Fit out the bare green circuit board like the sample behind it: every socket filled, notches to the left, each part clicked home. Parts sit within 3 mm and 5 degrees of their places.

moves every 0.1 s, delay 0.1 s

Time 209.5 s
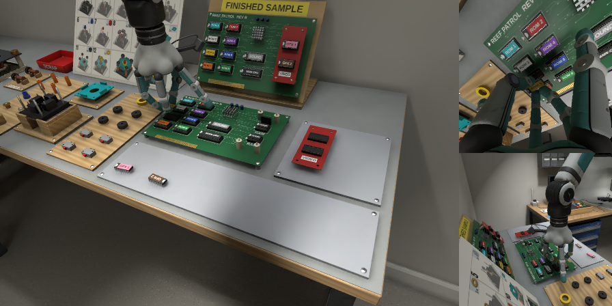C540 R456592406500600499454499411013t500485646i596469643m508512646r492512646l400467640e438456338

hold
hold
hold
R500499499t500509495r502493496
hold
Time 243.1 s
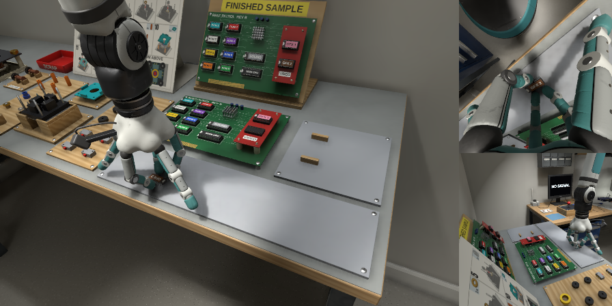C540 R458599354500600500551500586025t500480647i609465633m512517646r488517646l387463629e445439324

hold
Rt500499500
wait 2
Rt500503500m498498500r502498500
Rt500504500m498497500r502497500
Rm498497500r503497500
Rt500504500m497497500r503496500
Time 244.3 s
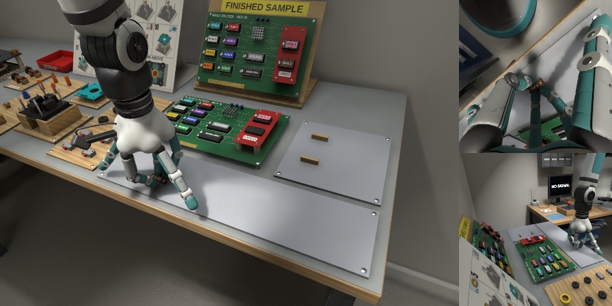C540 R458599354500600500551500586015t500483647i609465633m509512647r491512647l387463629e445439324

Rt500510495i498500502m497495496r503495496l506502505
Ri495501504l506502505
R500493499i493502505m497494497r503494497l506502505
R500482499i494502505l506502505
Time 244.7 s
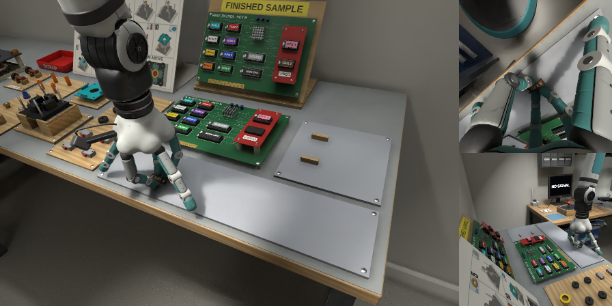C540 R458598354500600500551500586013t500485646i605466636m508512646r492512646l394465635e445439323

R503469500500505500500i494502504l506502505
R507459503500513500500i494502504l506502504
R514464507500525500500
R521481511500539500500i496501502m498494497r502494497
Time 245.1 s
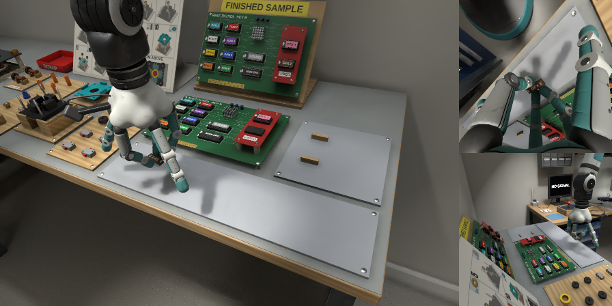C540 R461583355500600500567500574013t500485646i598468641m508512646r492512646l401468640e442430314

R526495514500548500500i496501502l504501502
R527500514500550500500i496501502l505502503
R526500513500550500500i496502502l505502503
R526499513500549500500i496502502l504501502
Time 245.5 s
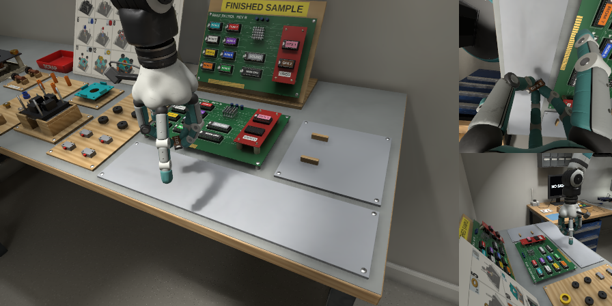C540 R473582362500600500600500509013t500485646i593469643m508512646r492512646l406469643e447433315

R527499514500549500500
R527499514501550499500i497501501l503501501
R526499514501550499500
R526499513500550500500l503501501
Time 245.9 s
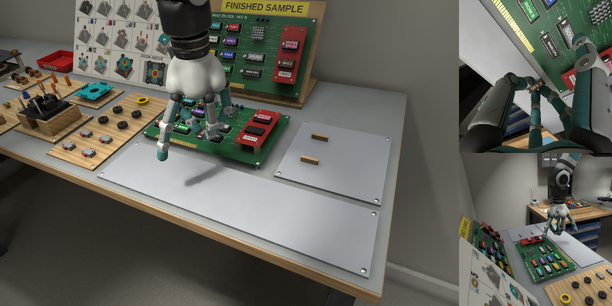C540 R485582368500600500579500439013t500485646i589471645m508512646r492512646l409471644e453437317

R526499513500550500500
R527499514500550499500
R526499514501550499500
R526499513501549500500
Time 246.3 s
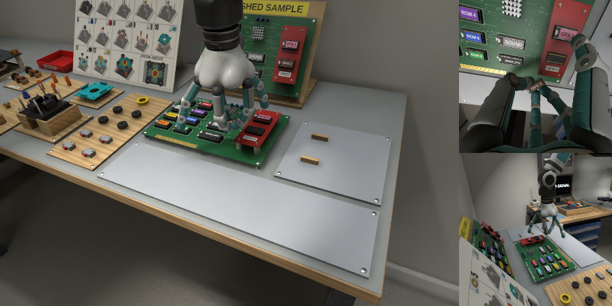C540 R495582373500600499525499403013t500485646i589471645m508512646r492512646l411471645e457441319

R523500512500545500500m499493497r501493497
R520503510500538499500
R515508507500527499500
R508513503501515500500
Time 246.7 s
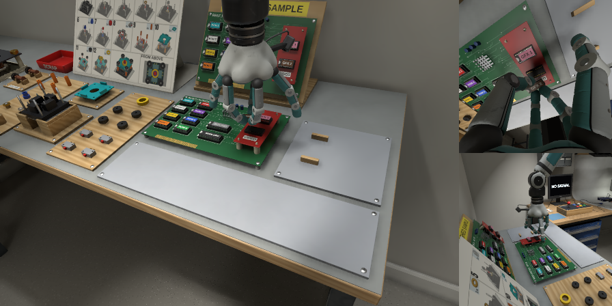C540 R505584379500600500464500407013t500485646i589471645m509512646r491512646l411471645e462447321

R502512500501506500500
R500506499
hold
R500499499500500500500
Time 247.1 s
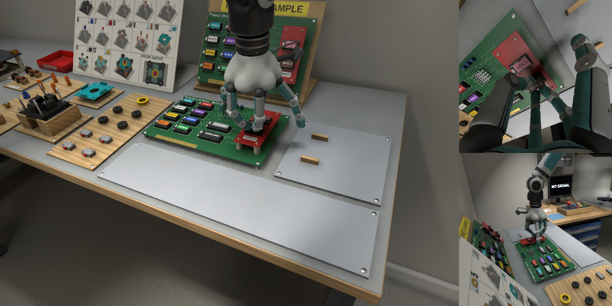C540 R506588379500600500455500411013t500485646i589471645m509512646r491512646l411471645e464451323

hold
hold
R500500498
R500502498
R500503498500501500500
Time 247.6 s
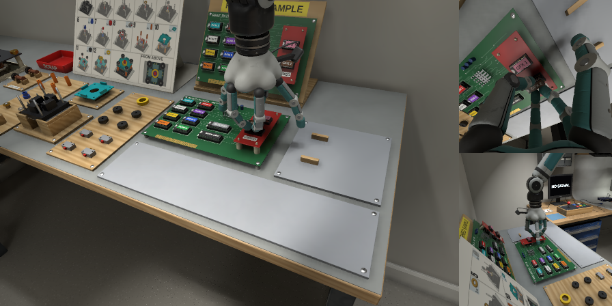C540 R506588379500600500455500411013t500485646i589471645m509512646r491512646l411471645e464452323

R500502499
R500502499
hold
R500500498
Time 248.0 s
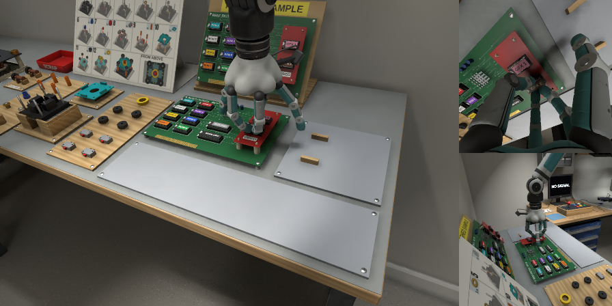C540 R506590379500600500454500411013t500485646i589471645m509512646r491512646l411471645e464453323

hold
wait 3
Rt500504498m500497499r501497499
R500500499t500501500m500499500r500500501
Rt500499500m500501500r500501500
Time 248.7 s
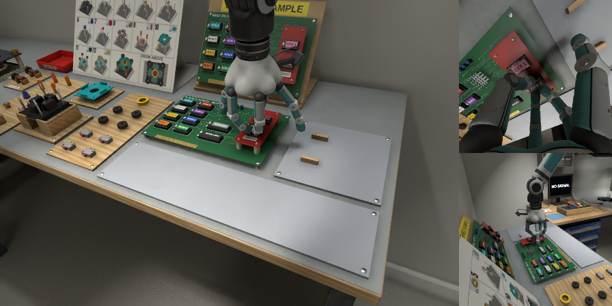C540 R506590379500600500454500411014t500484646i589471645m509512646r491512646l411471645e464453323

Rm501501500r499501500
Rt500499499
Rm501501500r498502500
Rt500499499m502502500
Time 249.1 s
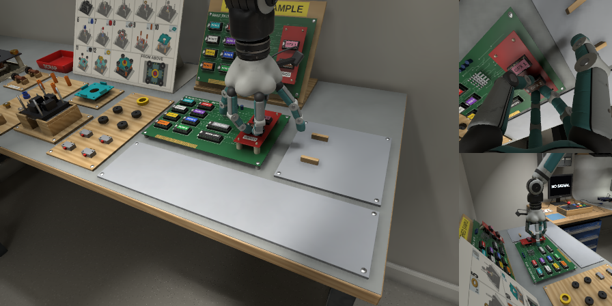C540 R506590379500600500454500411016t500482646i589471645m509513646r491513646l411471645e464453323

Rt500499500r498502500
R500498498m502502500r498502500
R500496498r498502501
R500494499i508497496l492497496
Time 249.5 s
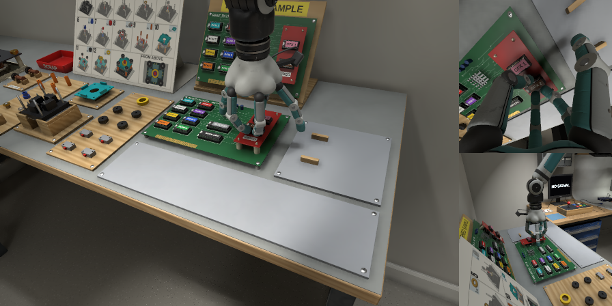C540 R506590379500600500454500411020t500482646i589471645m511515646r489515646l411471645e464452323

R500492499i513496493m500500501l487496492
R500492499i513496492m500501501l487496492
Ri513496491l487496491
Ri511496492
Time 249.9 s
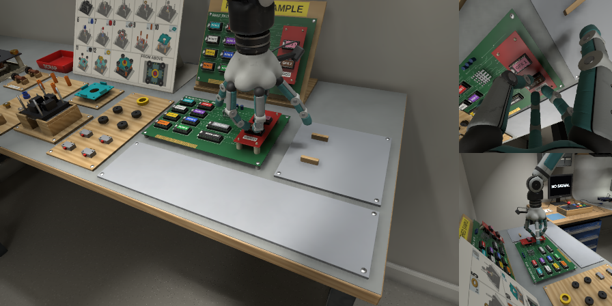C540 R506587379500600500454500411021t500481646i603467637m511515646r489515646l397467637e464451322

Rt500499500i508497494l493498495
Ri505498495l495498496
Rl495498496
Ri502499498
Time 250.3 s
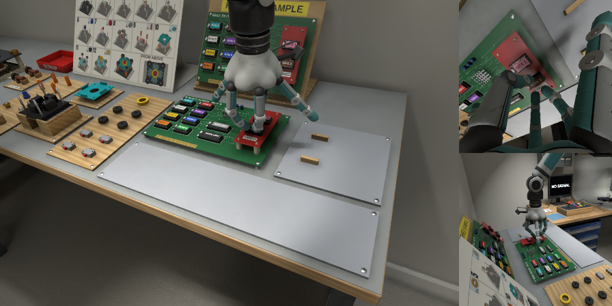C540 R506587379500600500454500411022t500481646i610464632m511515646r489515646l389464631e464451322

Ri502499498
hold
R500499500t500503500i502499498m498497500r502498500
R501499502t500504500m497496500r503497500
R502499504t500504500r503496500
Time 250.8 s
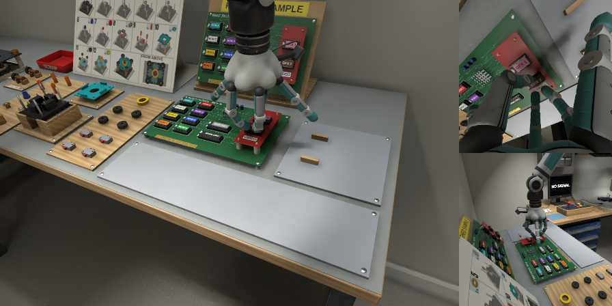C540 R506587379500600500454500411020t500482646i611464631m510514647r490514646l387463629e464451323

R503499505t500501499m499499499r501499499
R502500504t500502499i499501501m499498499r501498499l502501502
R501501502t500500501i501500499m501500500r499500500l500501500
R500502500t500501500i500501500m499499500r501499500l501501501
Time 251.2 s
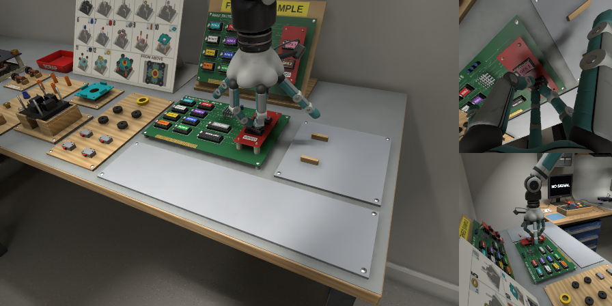C540 R507588382500600500454500411013t500485646i612463630m508512646r492512646l388463629e464453324

R500504499i500501500l503501502
R500507499i499500500l504501504
R500510499l504501504
R500514500i501499499l504501503
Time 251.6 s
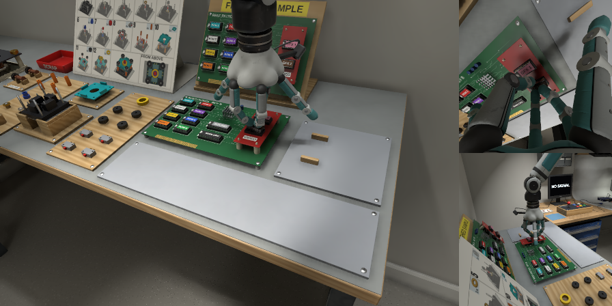C540 R507588382500600500454500411011t500486646i607465635m508510645r492510645l391465632e464454324

R501517500l501500500
R501518501
R501518501l501500500
hold
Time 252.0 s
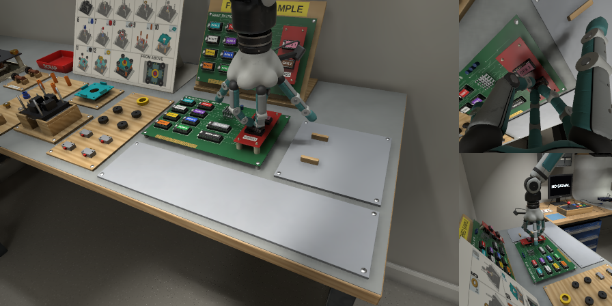C540 R507588382500600499454499411010t500486646i607465635m508509644r491509644l393465634e465455324

hold
Rl500500501
hold
hold
hold
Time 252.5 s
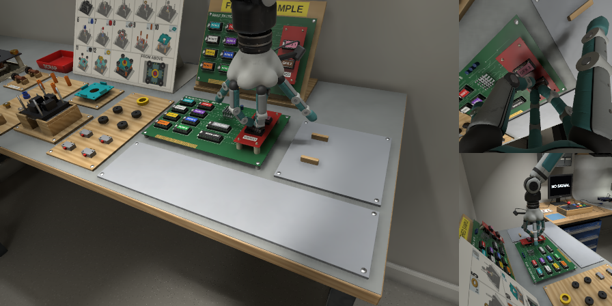C540 R507588382499600499454499411010t500486645i607465634m508509644r491510644l394465635e465455325

Rl499500499
hold
hold
Rl501500500
R501518501
R501519501l501500501
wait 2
